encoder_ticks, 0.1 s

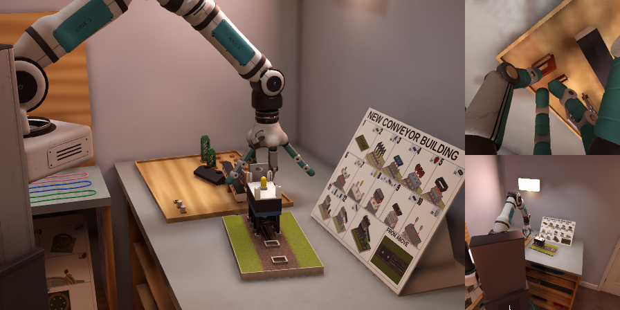R joints 34 48 88 0 44 -83, 557 -331 70, 0 0 -100, 66 75 0, 15, tips 0 -15 147, 113 -36 129, 9 12 147, -9 13 146, -109 -35 133. Torso joints 763. Base. Camera -912 -1141 661, 81 50 -30, 52 -85 -2
2432,2592,3054,2050,2547,1109,15,0,-15,147,113,-36,129,9,12,147,-9,13,146,-109,-35,133,763,0,0,2048

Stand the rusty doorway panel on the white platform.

2432,2599,3052,2050,2542,1103,15,0,-14,147,113,-36,129,10,12,147,-9,13,146,-113,-36,129,763,0,0,2048
